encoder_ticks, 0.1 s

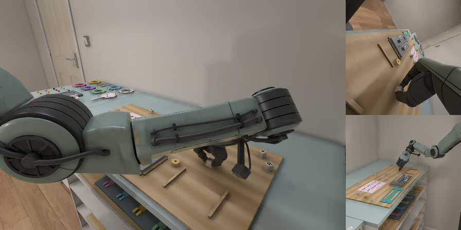R joints -16 42 55 48 -106 -130, 619 322 894, 16 40 -90, -85 52 8, 4, tips 20 38 149, 21 70 151, 8 53 90, -13 49 80. Torso joints 656. Base. Camera 558 -117 1220, -9 91 -40, 100 10 -1
1861,2525,2677,2594,843,574,4,20,38,149,21,70,151,8,53,90,-13,49,80,656,0,0,2048

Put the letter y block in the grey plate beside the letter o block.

1861,2527,2674,2593,844,573,0,20,41,148,22,66,149,8,53,86,-13,49,77,656,0,0,2048
